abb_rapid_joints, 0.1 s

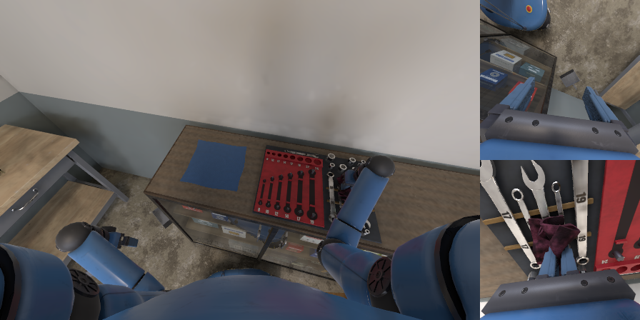R joints 38 14 105 5 -109 -20, 455 -487 1053, 19 -5 -98, 28 96 0, 11. L joints 54 -8 123 6 -111 -52, 278 448 1004, 12 0 -99, 0 100 0, 94. Torso joints 825. Base. Camera 106 -5 1743, 60 -3 -80, -5 -100 0
T_ROB_R: MoveAbsJ [37.9,14.4,105.4,4.5,-108.9,-19.5], vmax, fine, tool0;
T_ROB_R: g_MoveTo 11.0;
T_ROB_L: MoveAbsJ [53.9,-8.1,123.0,6.0,-110.7,-51.7], vmax, fine, tool0;
T_ROB_L: g_MoveTo 94.0;
Set_torso [825.0];
Set_base [0.0,0.0,0.0];

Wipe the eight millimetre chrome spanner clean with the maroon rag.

T_ROB_R: MoveAbsJ [37.1,11.7,106.4,4.4,-107.3,-18.9], vmax, fine, tool0;
T_ROB_R: g_MoveTo 5.7;
T_ROB_L: MoveAbsJ [53.6,-8.1,123.1,5.9,-110.6,-51.5], vmax, fine, tool0;
Set_base [0.1,0.0,0.0];
